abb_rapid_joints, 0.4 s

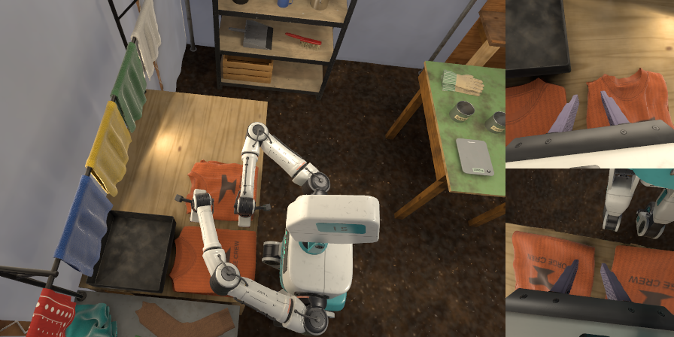R joints 100 37 -96 131 96 -96 90, 312 -163 877, 1 -19 -98, -5 98 -19, 55. L joints 102 -12 -106 60 -81 66 76, 537 -154 879, 25 -17 -95, 5 -98 19, 54. Torso joints 288. Base. Camera 296 331 2304, 1 -46 -89, -99 -12 6
T_ROB_R: MoveAbsJ [99.5,37.3,-95.5,131.0,95.9,-96.3,90.2], vmax, fine, tool0;
T_ROB_R: g_MoveTo 54.5;
T_ROB_L: MoveAbsJ [102.0,-11.8,-106.2,59.7,-80.9,65.7,75.6], vmax, fine, tool0;
T_ROB_L: g_MoveTo 54.3;
Set_torso [288.2];
Set_base [0.0,0.0,0.0];

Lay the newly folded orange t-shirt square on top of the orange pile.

T_ROB_R: MoveAbsJ [96.1,38.8,-98.6,131.9,90.2,-94.3,89.9], vmax, fine, tool0;
T_ROB_R: g_MoveTo 52.9;
T_ROB_L: MoveAbsJ [98.8,-13.7,-108.0,57.6,-82.5,63.4,76.0], vmax, fine, tool0;
Set_base [0.1,0.0,0.0];
